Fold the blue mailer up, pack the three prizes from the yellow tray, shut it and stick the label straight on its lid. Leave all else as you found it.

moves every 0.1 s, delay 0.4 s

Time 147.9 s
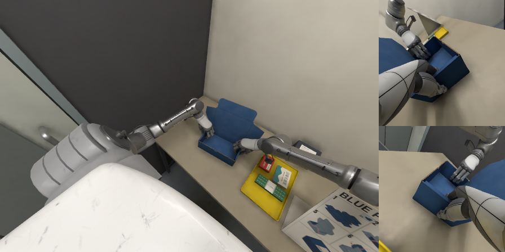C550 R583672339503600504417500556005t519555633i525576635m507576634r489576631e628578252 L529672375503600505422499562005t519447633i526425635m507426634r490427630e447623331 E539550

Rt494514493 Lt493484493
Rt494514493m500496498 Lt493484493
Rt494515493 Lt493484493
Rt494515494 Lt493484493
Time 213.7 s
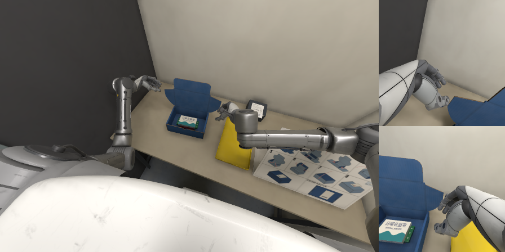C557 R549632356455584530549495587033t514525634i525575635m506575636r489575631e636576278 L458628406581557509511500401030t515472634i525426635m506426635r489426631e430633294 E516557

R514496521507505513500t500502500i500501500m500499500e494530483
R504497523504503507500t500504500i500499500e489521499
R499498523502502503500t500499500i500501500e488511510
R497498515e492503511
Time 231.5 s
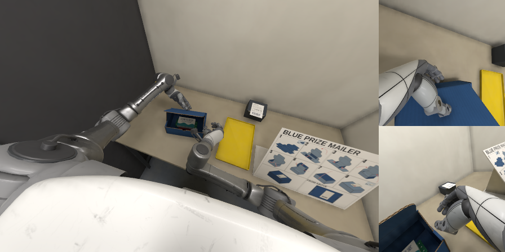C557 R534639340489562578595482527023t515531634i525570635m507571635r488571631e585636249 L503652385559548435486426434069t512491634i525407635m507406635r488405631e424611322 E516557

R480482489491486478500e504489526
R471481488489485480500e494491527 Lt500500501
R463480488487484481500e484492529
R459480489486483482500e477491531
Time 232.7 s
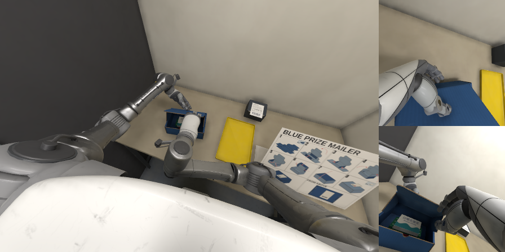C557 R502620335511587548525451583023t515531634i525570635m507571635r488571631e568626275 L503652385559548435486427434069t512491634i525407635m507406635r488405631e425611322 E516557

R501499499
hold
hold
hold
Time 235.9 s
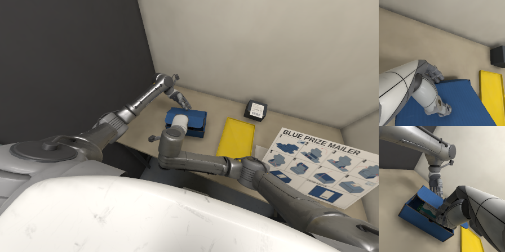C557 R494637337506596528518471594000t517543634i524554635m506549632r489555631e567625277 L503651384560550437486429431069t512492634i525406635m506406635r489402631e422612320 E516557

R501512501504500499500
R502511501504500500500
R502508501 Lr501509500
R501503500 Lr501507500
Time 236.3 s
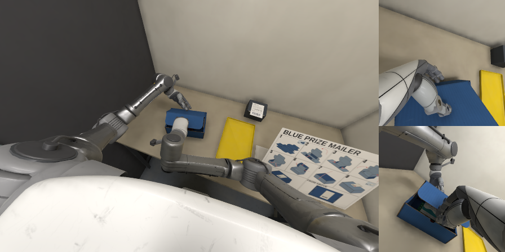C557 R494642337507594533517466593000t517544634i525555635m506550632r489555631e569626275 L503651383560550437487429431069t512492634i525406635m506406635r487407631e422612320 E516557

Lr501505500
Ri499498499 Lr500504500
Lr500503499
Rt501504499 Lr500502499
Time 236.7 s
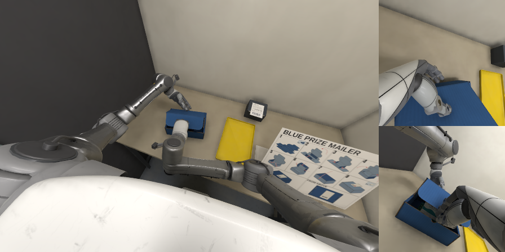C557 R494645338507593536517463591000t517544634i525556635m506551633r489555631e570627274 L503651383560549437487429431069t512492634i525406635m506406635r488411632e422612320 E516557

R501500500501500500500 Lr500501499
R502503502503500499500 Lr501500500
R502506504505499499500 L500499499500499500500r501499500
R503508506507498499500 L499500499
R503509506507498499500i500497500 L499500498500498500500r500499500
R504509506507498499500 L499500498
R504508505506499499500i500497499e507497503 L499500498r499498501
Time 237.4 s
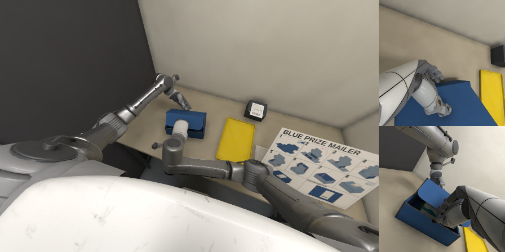C557 R494645339508592539517461590000t518544634i524556635m506552633r489555631e570627275 L503651383560549437487428432069t512492634i525406635m506406635r489409631e422612320 E516557

R503508505505499499500t500505499 L499500498501499500500
R502508506504500500500 L500500497502499500500
R502508505504500500500 L500500497503500500500r499500500
R502506505504500500500 L501500497503500500500
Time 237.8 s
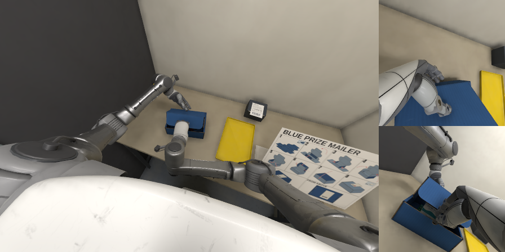C557 R495649341508588547514452587000t517544634i525555636m506552633r489555631e573626275 L502651383561549438488428431069t512492634i525406635m506406635r490407631e422613319 E516557

R502506505504500499500 L501500496503500500500
R502505505505500499500 L500500496504500499500t500500499
R502504504505500499500 L500501495505500499500
R501502502505500500500 L500502495507500499500
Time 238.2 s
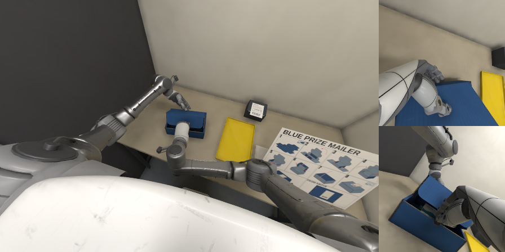C557 R496652344508585553513447584000t518545635i525556636m506552633r489555631e574626275 L502652383562551440488430429070t512492634i525406635m506406635r489406632e420614318 E516557

R500501500505499500500 L500502494508500499500
R500501499505499500500t501508497i499495498m500501501 L500502494508500499500
R501501498504500499500t502518493i497489496m500499500 L500503494508500499500t500499501
R501501497504500499500t503528487i496484493m500496498 L500504494508500498500t500500501
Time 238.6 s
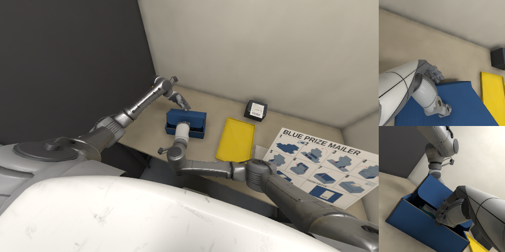C557 R496654346510581558513441580000t518545635i525556636m506552633r489555631e573626275 L502652382562553443488434425070t512492633i525406635m506406635r488406632e418615315 E516557

R500501496504500499500t503528487m500496498 L500504494509500498500
R500501495504500500500t502523490i496487494m500498499 L500503494509500499500
R500500495t502520491i495488495 L500504493509500499500
R500499495501500500500t502519492i496489495 L500504493509501499500
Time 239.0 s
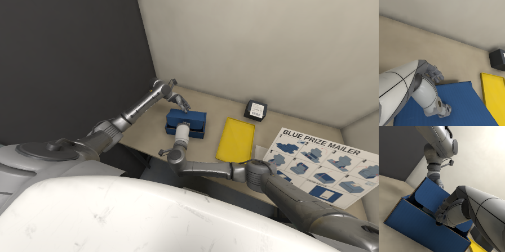C557 R496654346510577563512436576000t518546634i525555636m506551633r489555631e573626274 L502652381563558449487442419070t512492634i525406635m506406635r488406632e416618311 E516557

R500498495t502520491i498487494 L501503494509501498500
R500498495t502520491m500498499e500498502 L501503494509500498500
R499497491t502521491i497486494m500497499 L500503494510500498500t500502500
R498495487t502521491 L500502494511500499500
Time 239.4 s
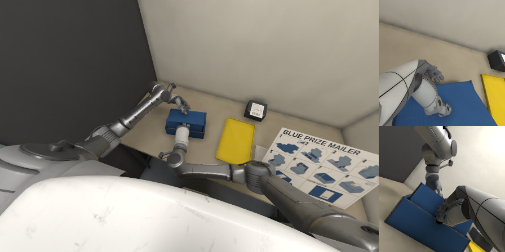C557 R496654344510575566512433574000t518548634i524556636m506551633r489555631e573627273 L502654380565562456486452413068t512491634i525406635m506406635r488406632e414620306 E516557

R498495484t503513495i498491497m500499500 L500503493511500499500t500503500
R499494486t501504498i499495499m500501501 L500503493511500498500
R501492489t500498499i499499499m500503501 L500504494510500498500
R504489492t500498499 L501503496509500498500t499503500
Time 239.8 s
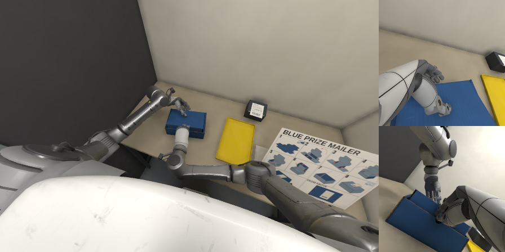C557 R496654342510575566512433574000t518549634i526556636m506552634r489555631e573627273 L501655379566566463485463408068t512490634i525406635m506406635r488406632e412623300 E516557

R506487493t500500499 L501503496507500499500
R507486493t501504499i500500499m500500501e507498503 L501503496507500499500t500503500
R506486493e506497504 L501503496507500499500
R504489494m500499500 L500502496507500499500
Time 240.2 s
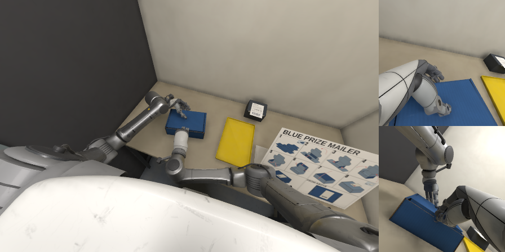C557 R495651337510575566511433574000t518545634i526555636m506553634r489555631e574628271 L501656378567569472484477404069t512491634i525406635m506406635r488406632e411626294 E516557

R502493497 L500504496
Rt501504498i501502500 L501503497
R501499500 L501496500
L500487503502500500500
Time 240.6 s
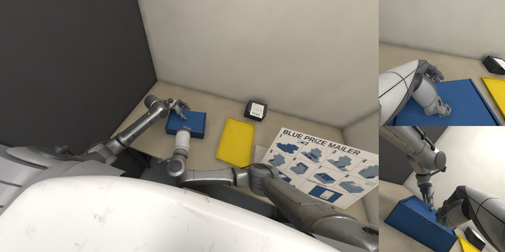C557 R498646334510575566512433574000t517543634i525553635m506554635r489555631e576628272 L501656377568570478484485402070t512492634i525406635m506406635r488406632e411628291 E516557

L498475504
L495470503t500499500
L495471501t500498500
L495476501
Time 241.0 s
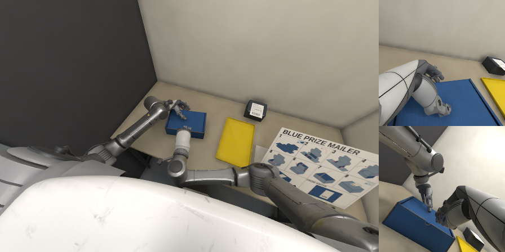C557 R498645334510575566512433574000t517543634i525553635m506554635r489555631e577628272 L501655377568570479484487402071t511493634i525406635m506406635r488406632e411628291 E516557

L498485501
hold
Ri501503500
hold
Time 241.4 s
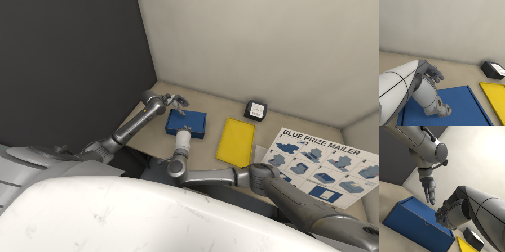C557 R498645334510574566512433574000t517543634i525553635m506554635r489555631e577628272 L499644379568570481484489402070t511493634i525406635m506406635r488406632e408625294 E516557

Rt501504499 L500499498
hold
Rt501503499i502506502
Rt499497500i502512503m500497497
Rt497483502i501529504m499489483r500491491
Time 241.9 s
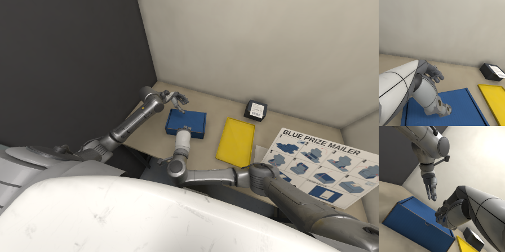C557 R498645334510575566512433574000t517543634i526553635m506554635r489555631e577628272 L499642379568570481484489402070t512492634i525406635m506406635r488406632e407624294 E516557

Rt493460503i496543501m499487464r501482470
Rt492453499i493543498m500494457r501486451
Rt494464497i494531496m501503467r501497455
Rt497479496i495521495
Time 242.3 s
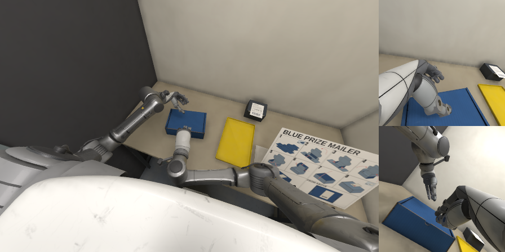C557 R498645334510575566512433574000t517542634i527560637m506552633r489555631e577628272 L499642379568570481484489402070t512492634i525406635m506406635r488406632e407624294 E516557

Ri496513496r500503491
Ri497508497m501502496r500502496
Rt500499500r500502497 L501498499
R501495499e500495501 L501494499e501495501
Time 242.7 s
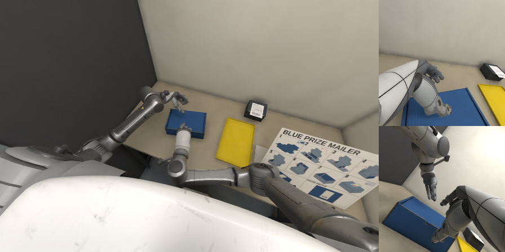C557 R498645334510575566512433574063t509494634i521603637m506544586r490540579e577628272 L499642379568570481484489402070t512492634i525406635m506406635r488406632e407624294 E516557

R501487499t500501500e500487501 L501487499e501488501
R501478498i499503499e500480501 L500478499e501480501
R501473498e500477501 L500473499e500477502
R501472499e500477501 L501472499e500476503
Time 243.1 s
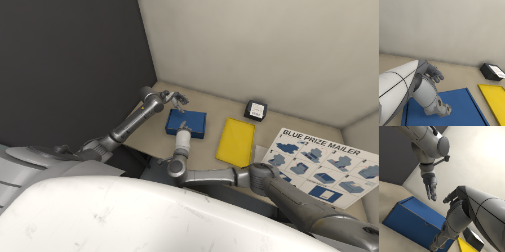C557 R498645334510575566512433574074t509488632i517609635m507547581r490543572e577627272 L499642379568570481484489402070t512492634i525406635m506406635r488406632e407624294 E516557

R500475499e500478501 L501474499e500477502
R500478499e500478500 L501477499e500478501
R500478499e500478500 L500478498e500478501
R501479499e500478500 L500479498e501479500
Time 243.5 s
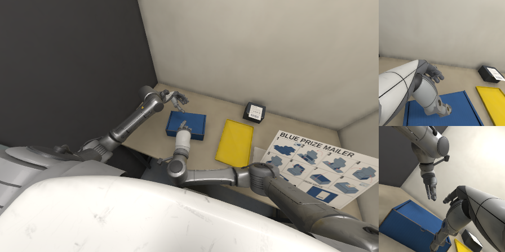C557 R498644334510575566512433574074t509489632i516611635m507547581r490543572e577626272 L499641379569570481484489402070t512492634i525406635m506406635r488406632e407623295 E516557

R501483498e500478499 L501483498e502480499
Le502487500
hold
L500500499
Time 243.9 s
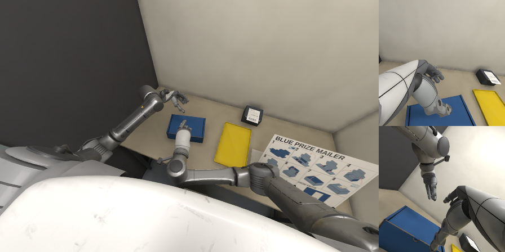C557 R498643334510575566511433574074t509489632i516612634m507547581r490543572e577626272 L499640379568570481484489402070t512492634i525406635m506406635r488406632e407623294 E516557

hold
hold
B499501500
B495508500
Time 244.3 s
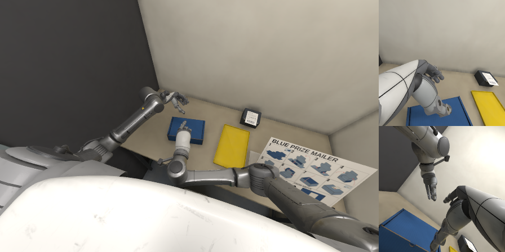C557 R498645334510575566512433574074t509489633i516612634m507547581r490543572e577628272 L499642379568570481484489402070t512492634i525406635m506406635r488406632e407624294 E516557

B488521500
B480535500
R494498498 B475542500
B476541500
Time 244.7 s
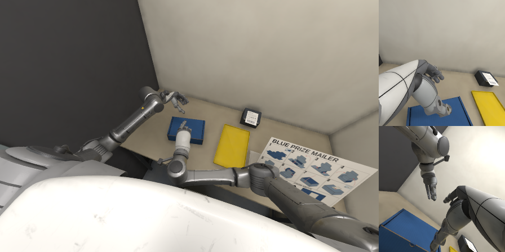C557 R498645334510575566512433574074t509489633i516612634m507547581r490543572e576628271 L498642379568570481484489402070t512492634i525406635m506406635r488406632e406624294 E516557

B481532501
B490517501
hold
hold
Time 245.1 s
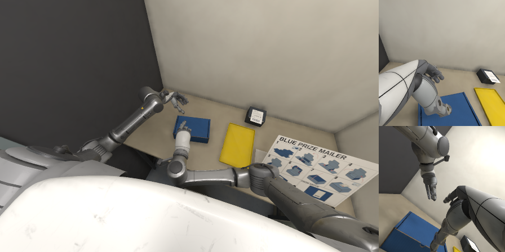C557 R497645333510574566511433574074t509489633i516612634m507547581r490543572e574628271 L498642379568570481484489402070t512492634i525406635m506406635r488406632e404624293 E516557

hold
hold
hold
hold
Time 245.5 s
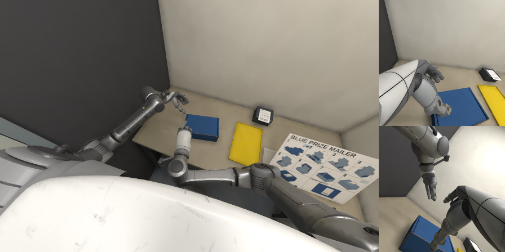C557 R500645334511575566512433574074t509489633i516612634m507547581r490543572e579628272 L500642379569570481484489402070t512492634i525406635m506406635r488406632e410624295 E516557

hold
hold
hold
hold
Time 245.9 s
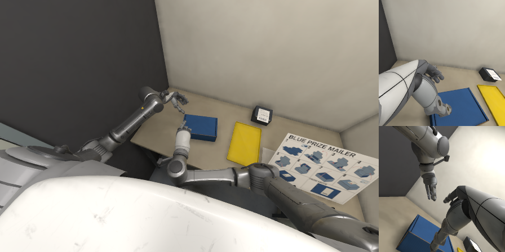C557 R498645334510574566511433574074t509489633i516612634m507547581r490543572e577628272 L498642379569570481484489402070t512492634i525406635m506406635r488406632e407624294 E516557

E496499
E477493
E445482
E410470
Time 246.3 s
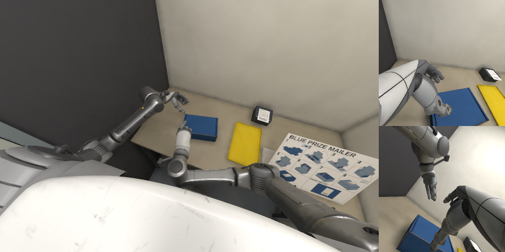C557 R498645334510575566512433574074t509489633i516612634m507547581r490543572e576628272 L498642379568570481484489402070t512492634i525406635m506406635r488406632e407624294 E516557

E386462
E380460
E394465
E426476
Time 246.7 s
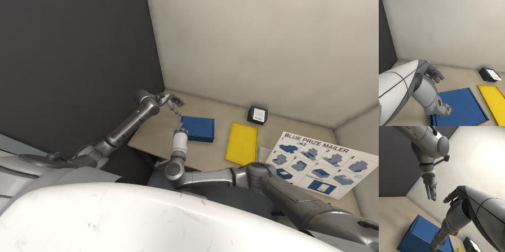C555 R486646332503575567503433574074t509489633i516612634m507547581r490543572e572628279 L482643377570570489495489401070t512492634i525406635m506406635r488406632e401625282 E510554

hold
hold
hold
hold
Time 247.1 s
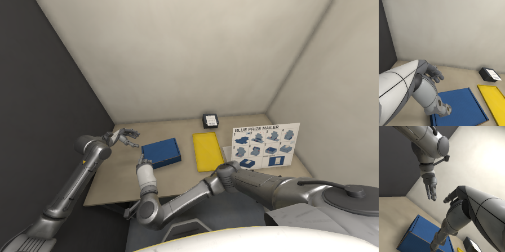C546 R442649310472575561469433568074t509489633i516612634m507547581r490543572e542631302 L418646348568570522541489409070t512492634i525406635m506406635r488406632e389628227 E483545

hold
hold
hold
Le510507504
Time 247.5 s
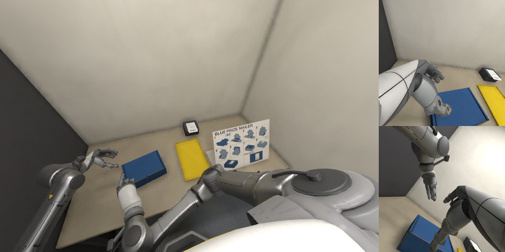C544 R435650304467575558463433564074t509489633i516612634m507547581r490543572e535632305 L407647339565570528549489414070t512492634i525406635m506406635r488406632e390629215 E477544

Le524516508
Le534522512
Le537522515
Le538519517
Le536515517
hold
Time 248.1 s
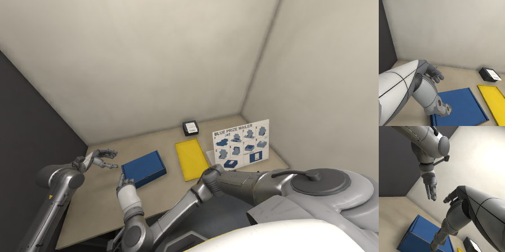C544 R435650304467575558463433564074t509489633i516612634m507547581r490543572e535632305 L407647339565570528549489414070t512492634i525406635m506406635r488406632e398634218 E477544

hold
hold
R511500510501502500500t500502501i500498501 L501505498500505504500t500498500i500503500m500502500r501502500e496498502
R522501523501504500500t501506501i500495501 L501512497500510507500t501496500i500506500m500505500r501505500
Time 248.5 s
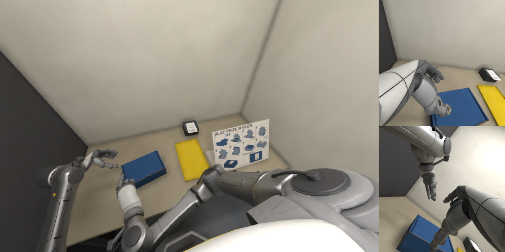C544 R435650304467575558463433564074t509489633i516612634m507547581r490543572e535632305 L407647339566570528549489414070t512492634i525406635m506406635r488406632e411640223 E477544

R535503537502506501500t501509501i500492501e532495519 L502516496500513509500t501496500
R542504545502507501500t502510500i500490500e539493522 L502516496499514510500t501496500i500505500m500505500r500505500
R547504550503508501500t502510500i500490500e544490522 L501516495499514511500t501496500i500505500m500505500r500505500
R548504552503509501500t502510500i500490500e544488520 L501515495500514510500t501496500i500505500m500505500r500505500
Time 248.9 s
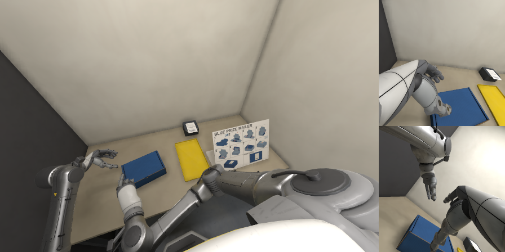C544 R437650306468574559463433564072t509491633i516611635m507547581r490543572e539632307 L407648339564572525546490412068t512491634i525408635m506407635r489407632e409640223 E477544

R547504552503509500500t502510500i500490500e543486518 L501513495500514510500t501496500i500505500m500505500r500505500
R547506553503509500500t502511500i500489500e541486516 L501512494500514510500t501496500i500505500m500505500r500505500
R545508554503510501500t502511500i500489500e537486513 L502510495500514510500t501496500i500505500m500505500r500505500
R543510555504510501500t502510500i500489500e532486511 L502509495500514510500t501496500i500504500m500505500r500506500
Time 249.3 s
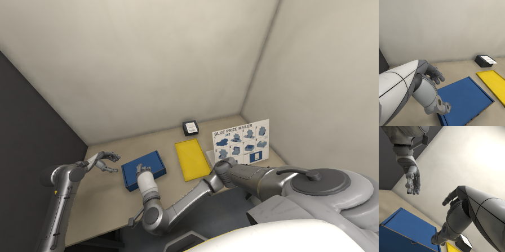C544 R454651325473572564471431566053t511503634i516598635m507547581r490543572e556628315 L406656336557581513529495404056t513486634i525415635m506414635r489413632e403637222 E477544

R540513557504510500500t502509500i500489500e526487508 L502507495500514510500t501496500i500504500m500505500r500506500
R538515558504511500500t501507500i500495500e520489506 L501505494499514510500t501496500i500504500m500505500r500506500
R536517558503511501500t501507500i500495500e513492505 L501503494499514510500t501496500i500504500m500505500r500506500
R535519558503511501500t499500500i500494499m500500499r500500499e507494505 L501502494500514511500t501496500i500504500m500505500r500506500
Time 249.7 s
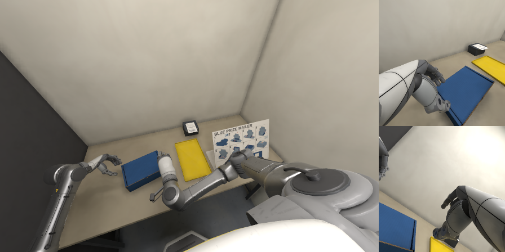C544 R473654347481569569480428567033t513516634i516584636m507547581r490543572e572622321 L406661334547588502509498400045t513482634i525421635m506420635r489420632e398634222 E477544

R534519559504512501500t501510497i502483496m500500497r500500497e501496504 L502502494500515511500t501496500i500504500m500505500r500506500
R533519558504512501500t500500501i500499500m499500500r499500500e495497504 L502502494500515510500t501496500i500504500m500505500r500506500
R531518556503511501500t500501500i500501500e491499504 L502502494499514510500t501496500i500504500m500505500r500506500
R529517551503510500500t500509499i500495499m500500499r500501499e488500503 L502502494500514510500t501496500i500504500m500505500r500506500
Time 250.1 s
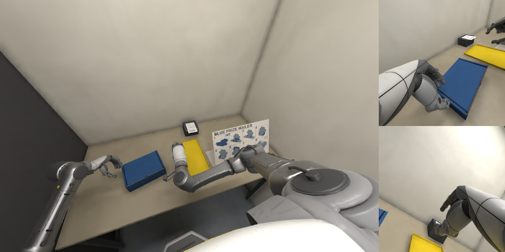C544 R488661372491566575490425565020t514525634i516576636m507547580r490543572e578618323 L406664331533594493490497401035t514477634i525426635m506426635r489427632e393630223 E477544

R523513541502508500500t500501500i499503501m500500501r501500500e487501502 L502502494500514509500t501496500i500504500m500505500r500506500
R517509530502506500500t500499500e487501502 L501502494500512508500t501496500i500504500m500505500r499506500
R509505515r500500501 L501501496499508505500t501496500i500505500m500505500r499506500
Lt501496500i500505500m500505500r500505499
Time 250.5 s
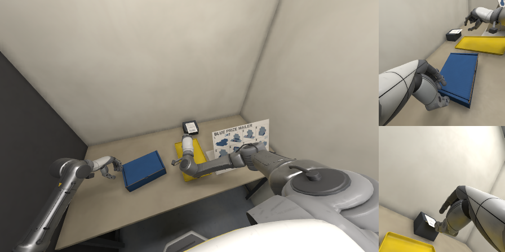C544 R502669396502562579501421562015t515527634i517571635m506547580r489543571e576617324 L406665329517598488470493405025t515472634i525431635m506432635r489435632e389627225 E477544

R500499499 Lt501496500i500505500m500505500
Ri500501500 Lt501496500i500505500m500505500
Lt501496500i500505500m500504500r500501500
Lt501496501i500505500
